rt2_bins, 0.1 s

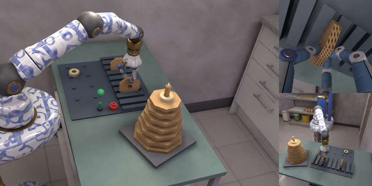R 619 229 104, 0 0 -100, 7 100 0, 10, tips 0 -18 146, 7 7 144, -7 7 144. Base. Camera 43 -947 1091, 37 68 -63, 91 -39 11

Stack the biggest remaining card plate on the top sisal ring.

0 128 128 137 127 128 128 255 128 129 128 128 128 128 127 128 128 128 128 128
